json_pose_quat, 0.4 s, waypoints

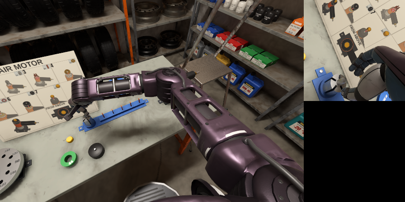R 500 176 108, 0 0 -100, 74 67 0, 32, tips 13 17 104, 20 61 105, 5 61 105, -9 34 55, -18 33 50. Base. Camera 124 -22 582, 59 -17 -79, -28 -96 0
{"arm": {"position": [0.500, 0.176, 0.108], "rotation": [0.000, 0.407, 0.913, -0.002], "gripper": 0.032, "thumb": [0.013, 0.017, 0.104], "index": [0.020, 0.061, 0.105], "middle": [0.005, 0.061, 0.105], "ring": [-0.009, 0.034, 0.055], "little": [-0.018, 0.033, 0.050]}, "base": [0.000, 0.000, 0.000]}

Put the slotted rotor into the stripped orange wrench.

{"arm": {"position": [0.499, 0.176, 0.100], "rotation": [0.001, 0.407, 0.913, -0.001], "gripper": 0.025, "thumb": [0.013, 0.022, 0.104], "index": [0.020, 0.056, 0.105], "middle": [0.005, 0.057, 0.105]}}
